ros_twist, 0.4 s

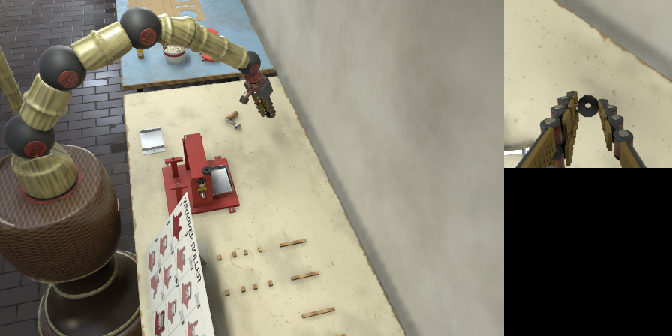R 815 241 104, 35 11 -93, 57 -81 12, 27. Base. Camera 383 -959 1176, 20 64 -74, 97 -26 4

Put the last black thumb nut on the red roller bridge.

twist: {linear: {x: -0.206, y: -0.091, z: 0.120}, angular: {x: -0.27, y: -0.22, z: 0.83}}
gripper: {position: 0.017}
cmd_vel: {linear: {x: 0.000, y: 0.000}, angular: {z: 0.000}}
